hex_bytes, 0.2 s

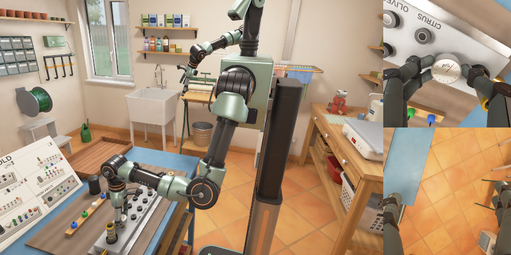R -45 302 1337, -35 90 26, -6 -29 95, 126, tips 0 -75 146, 12 74 147, -12 74 147. L -251 661 640, 0 100 0, 13 0 -99, 35, tips 0 27 146, 12 -25 147, -12 -26 147. Base. Camera 745, 1 39 92, 100 -3 0

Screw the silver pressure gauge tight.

8008008008008008000008008008008008008008008008007FD7FD7FB7FB80543AB1C80081B7F48007C68048007D27FA800800800
